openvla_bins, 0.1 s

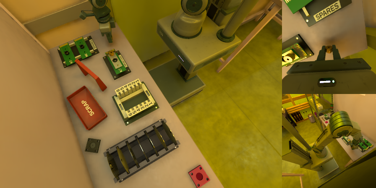R -168 -303 727, 3 35 93, -14 -93 35, 22. Base. Camera 1440, -4 -37 -93

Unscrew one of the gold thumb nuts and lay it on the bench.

128 129 129 128 128 128 0 128 128 128
